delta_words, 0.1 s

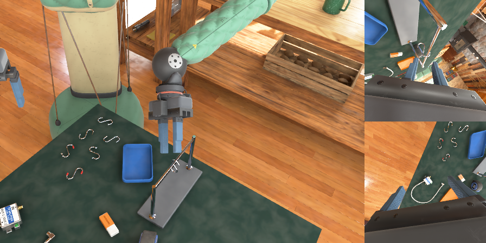R -362 552 553, 0 100 0, 99 0 12, 110. L 29 678 553, 7 61 -79, 68 -61 -41, 35. Camera 843, 6 72 69, 100 -9 0

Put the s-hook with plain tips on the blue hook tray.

R right 0 tipaway 0 L right 5 down 10 near 5
